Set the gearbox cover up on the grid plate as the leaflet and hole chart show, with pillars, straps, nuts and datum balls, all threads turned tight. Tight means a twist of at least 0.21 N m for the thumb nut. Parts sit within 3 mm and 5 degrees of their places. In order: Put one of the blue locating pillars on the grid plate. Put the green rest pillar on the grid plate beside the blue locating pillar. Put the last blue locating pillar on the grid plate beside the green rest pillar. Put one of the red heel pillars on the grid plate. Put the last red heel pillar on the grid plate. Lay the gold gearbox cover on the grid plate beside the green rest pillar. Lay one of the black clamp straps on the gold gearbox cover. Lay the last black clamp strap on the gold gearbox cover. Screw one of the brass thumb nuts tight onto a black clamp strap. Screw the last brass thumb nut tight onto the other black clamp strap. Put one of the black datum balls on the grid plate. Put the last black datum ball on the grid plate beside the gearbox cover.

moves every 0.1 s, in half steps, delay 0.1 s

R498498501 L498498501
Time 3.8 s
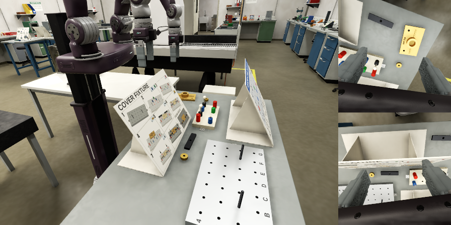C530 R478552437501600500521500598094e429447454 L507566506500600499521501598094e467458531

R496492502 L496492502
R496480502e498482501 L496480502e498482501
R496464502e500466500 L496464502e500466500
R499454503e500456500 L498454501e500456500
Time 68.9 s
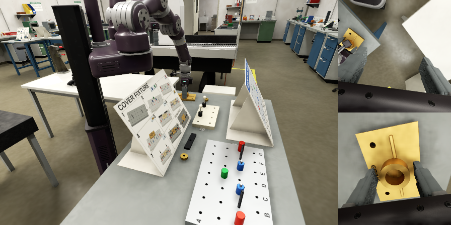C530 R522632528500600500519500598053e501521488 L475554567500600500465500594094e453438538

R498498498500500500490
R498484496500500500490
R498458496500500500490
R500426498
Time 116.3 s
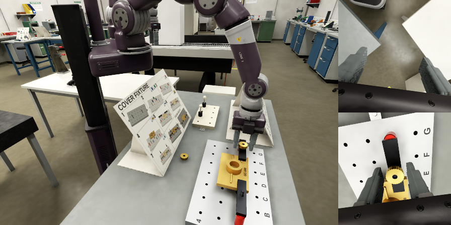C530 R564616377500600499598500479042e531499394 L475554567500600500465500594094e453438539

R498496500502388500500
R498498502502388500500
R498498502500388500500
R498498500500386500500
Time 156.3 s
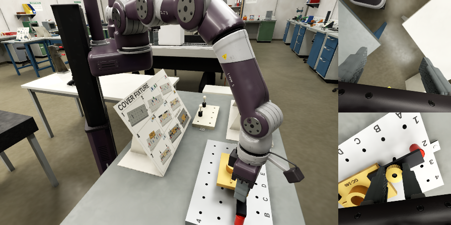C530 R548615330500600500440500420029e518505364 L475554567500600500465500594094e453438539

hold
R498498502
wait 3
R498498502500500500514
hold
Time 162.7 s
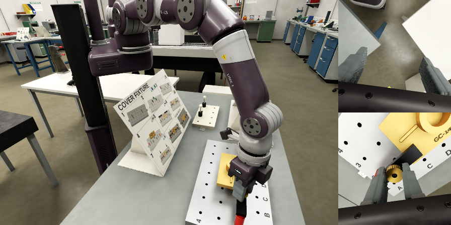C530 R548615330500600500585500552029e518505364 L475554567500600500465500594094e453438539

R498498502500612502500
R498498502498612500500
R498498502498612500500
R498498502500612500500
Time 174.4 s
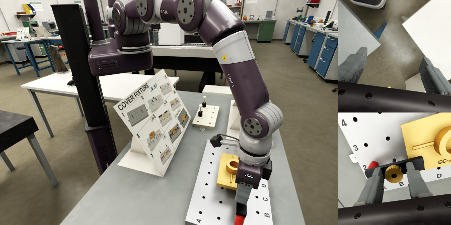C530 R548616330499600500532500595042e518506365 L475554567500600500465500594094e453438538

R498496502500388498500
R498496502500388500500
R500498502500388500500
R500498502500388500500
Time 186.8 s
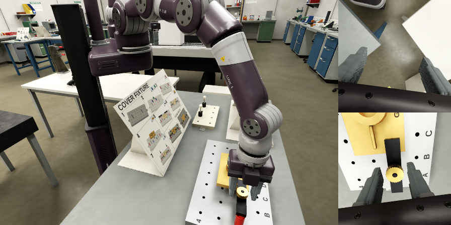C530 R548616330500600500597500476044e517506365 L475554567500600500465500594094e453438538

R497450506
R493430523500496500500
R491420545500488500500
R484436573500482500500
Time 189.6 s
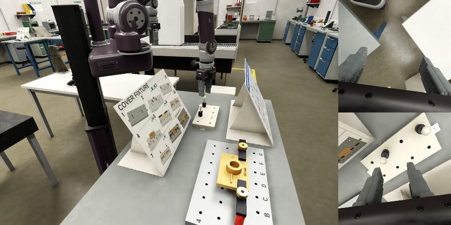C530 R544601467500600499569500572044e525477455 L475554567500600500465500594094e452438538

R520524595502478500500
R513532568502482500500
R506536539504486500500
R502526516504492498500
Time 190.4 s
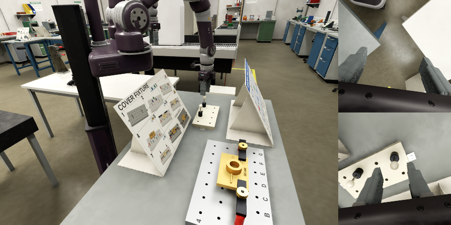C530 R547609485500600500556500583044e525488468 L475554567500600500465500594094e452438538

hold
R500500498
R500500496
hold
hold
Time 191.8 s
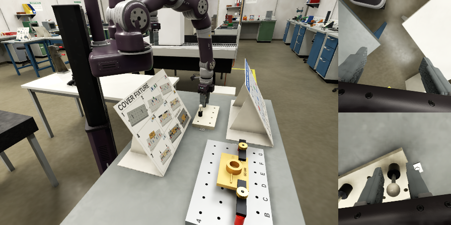C530 R547628485500600500556500583041e528505470 L475554567500600500465500594094e452438538

R498498498500500500500
hold
hold
R498498498500500500460
hold
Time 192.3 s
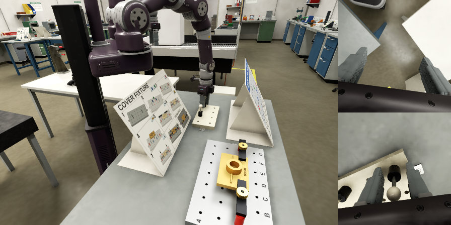C530 R547629485500600500556500583041e528506470 L475554567500600500465500594094e452438538

hold
hold
R500494498
R500470498
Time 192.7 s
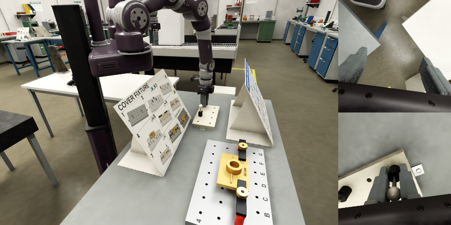C530 R547629485500600500556500583021e528506470 L475554567500600500465500594094e452438538

R498440498
R497412492
R494396481
R490396463
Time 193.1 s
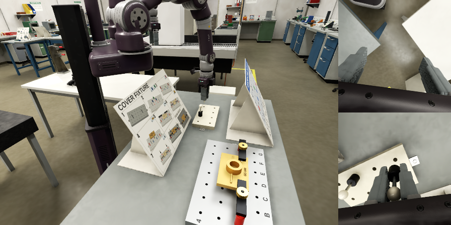C530 R547615484500600500556499583021e527495469 L475554567500600500465500594094e453438538

R482410440
R477444415
R473476396
R470500388
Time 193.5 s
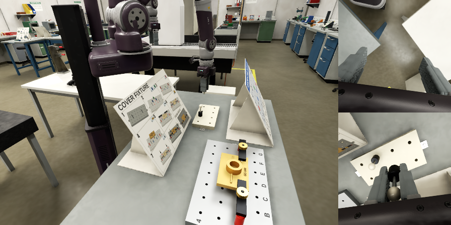C530 R543599470500600500556499583021e524477459 L475554567500600500465500594094e453438538

R470510388
R470514388
R472514388500500500500
R474514388
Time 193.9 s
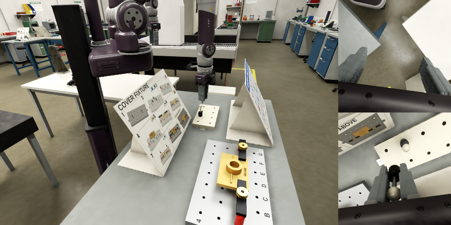C530 R538602446500600500556500583021e527475445 L475554567500600500465500594094e453438538

R480514387
R490516386
R498520387
R514524391
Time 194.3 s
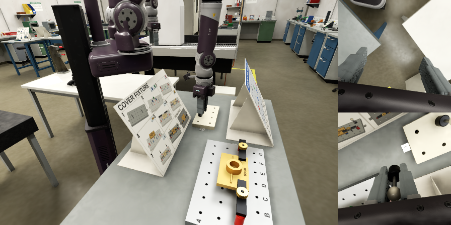C530 R534606423500600501556499583021e529478425 L475554567500600500465500594094e453438538

R531528397
R547538407
R553546421
R540548448
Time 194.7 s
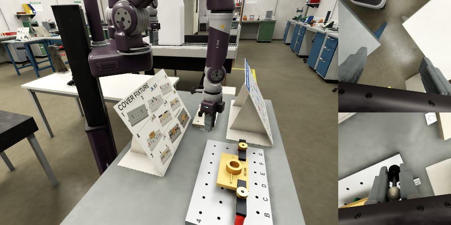C530 R540614402499600500556500583021e532486406 L475554567500600500465500594094e453438538

R521542472
R509524489
hold
R500498500
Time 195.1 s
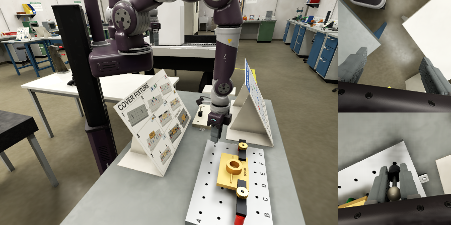C530 R545622397500600500556500583021e536495400 L475554567500600500465500594094e453438538

hold
hold
R498502500
R498508500
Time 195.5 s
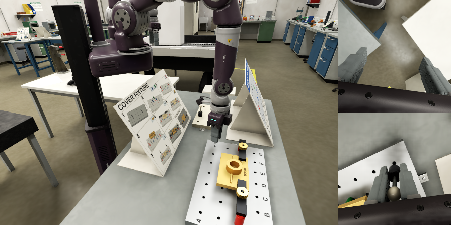C530 R545622397500600500556500583021e536495400 L475554567500600500465500594094e453438538

R498510500
R498508500
R498508500
R496508500
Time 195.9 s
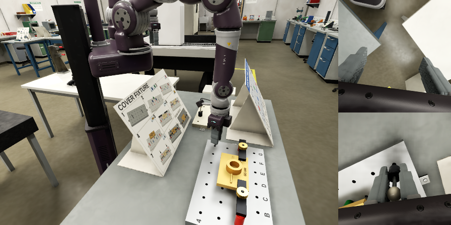C530 R545624397500600500556500583021e536497400 L475554567500600500465500594094e453438538

R496508500
R498508500
R500508500
R500508500
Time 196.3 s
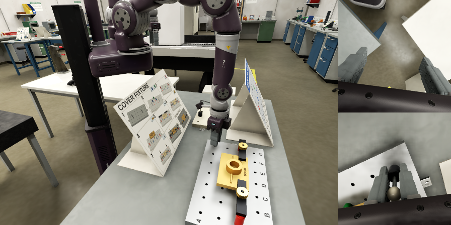C530 R545626397500600500556500583021e536499400 L475554567500600500465500594094e453438538

R498508500
R498510500
hold
R500502500
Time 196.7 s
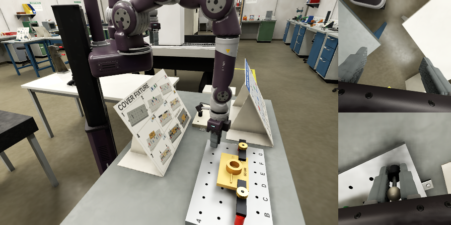C530 R545629397500600500556500583021e536502400 L475554567500600500465500594094e453438538

hold
hold
R498498500
hold
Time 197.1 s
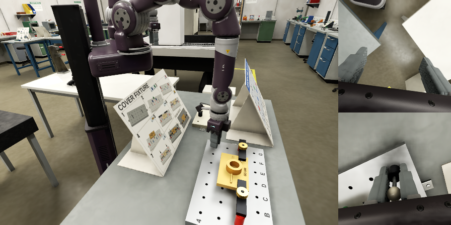C530 R545629397500600500556500583021e536502400 L475554567500600500465500594094e453438538

hold
hold
R498498500500500500521
hold
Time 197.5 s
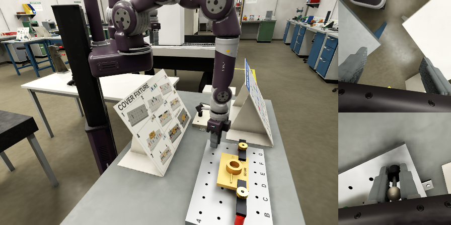C530 R545629397500600500556500583021e536502400 L475554567500600500465500594094e453438538

hold
hold
R498488500
R498464500
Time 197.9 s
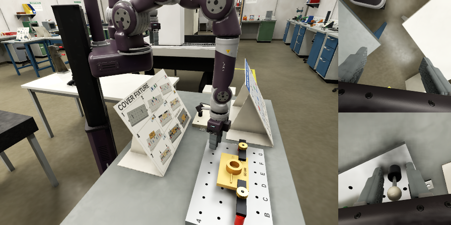C530 R545629397500600500556500583042e536502400 L475554567500600500465500594094e453438538

R500436502
R498412502
R498398504e502400502 Le500502500
R495392508
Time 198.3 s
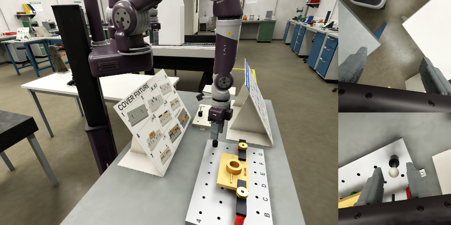C530 R545614397500600499556500583042e535490400 L475554567500600500465500594094e453438538

R495392511500496502500
R492394519502492502500
R492406537502490500500
R491434567500490500500
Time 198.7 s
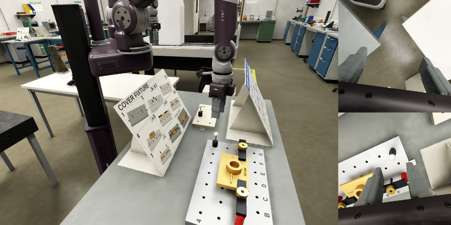C530 R545591400500600500553500585042e530468404 L475554567500600500465500594094e453438538

R488462591500490502500
R487480603502490502500
R486488607502490500500
R486492609502490500500
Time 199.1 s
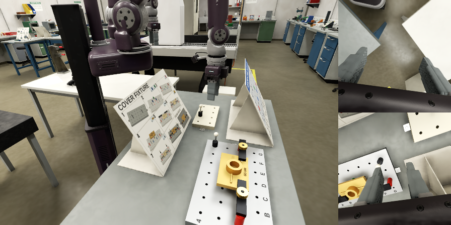C530 R542583420500600499547500588042e527458418 L475554567500600500465500594094e453438538

R486494609502490502500
R484496609500490502500
R485508603500490500500
R488536593502490500500
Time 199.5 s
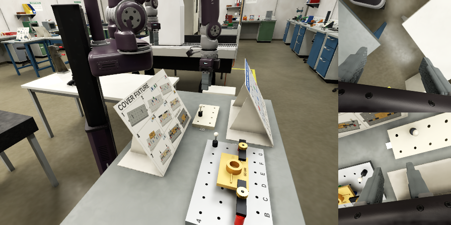C530 R540583443500600499540501592042e525457437 L475554567500600500465500594094e453438538

R490564577504490500500
R492588553502492500500
R495600532502494500500
R496606516
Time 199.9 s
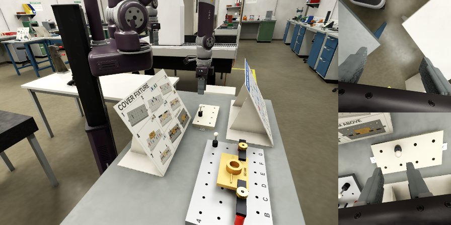C530 R538598457499600499534501594042e529468452 L475554567500600500465500594094e453438538

R497606508
R498604502e538604520 Le500502500
R496592498e531594513
R496574498e517574508 Le502500502
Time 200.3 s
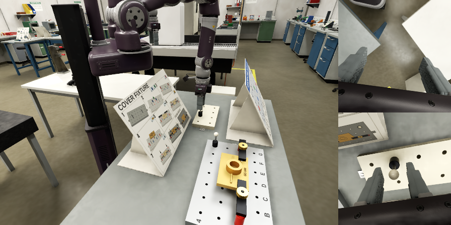C530 R538620459499600499534501594042e537490458 L475554567500600500465500594094e452438538

R498548498
R498522498
R496506498
hold
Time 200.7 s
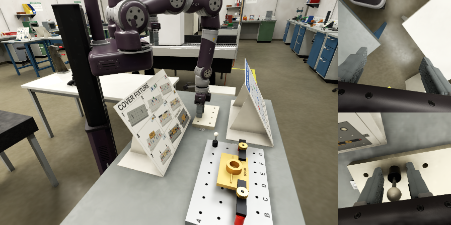C530 R538629459499600500534501594042e539501459 L475554567500600500465500594094e452438538

hold
R500498500500500498460
R500498500500500498460
R498500498500500500462
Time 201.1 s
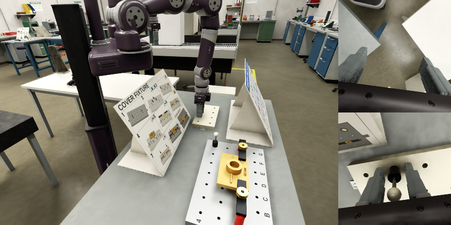C530 R538629459500600500534500594023e539501459 L475554567500600500465500594094e452438538

hold
R498488498
R498464498
R499436494
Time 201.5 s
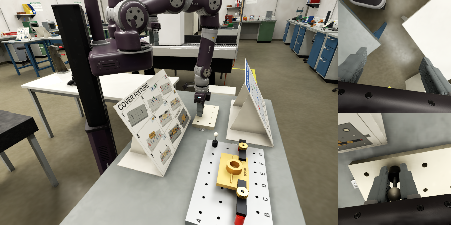C530 R538627459500600500534500594021e539501459 L475554567500600500465500594094e452438538

R496414481
R492416461
R490446428
R487480402
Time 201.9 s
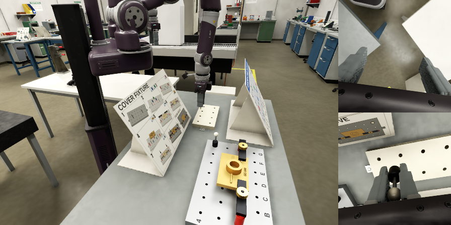C530 R537611453500600500534500594021e537485454 L475554567500600500465500594094e452438538

R486498390
R484504388
R484504390
R482504391498500500500
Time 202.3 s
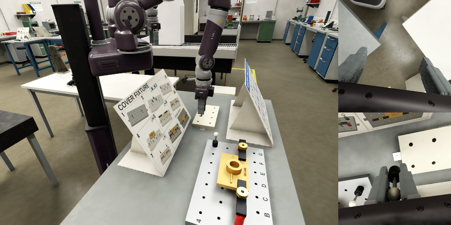C530 R535610430500600501534499594021e541483433 L475554567500600500465500594094e453438538

R484502392
R484504390
R484504390498500500500
R484504390
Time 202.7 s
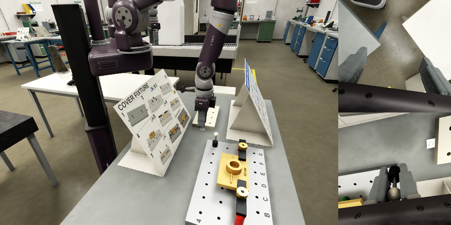C530 R532611407500600501534499594021e539484407 L475554567500600500465500594094e452438538

R484504390
R484504392
R486504390
R486504392
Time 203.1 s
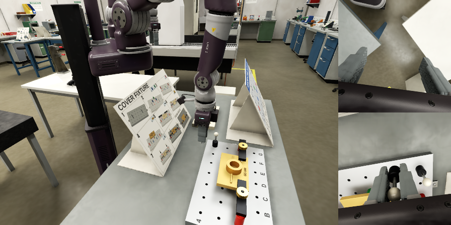C530 R529612383500600501534499594021e529485385 L475554567500600500465500594094e453438538

R486504392
R486504392
R486504392
R484508392
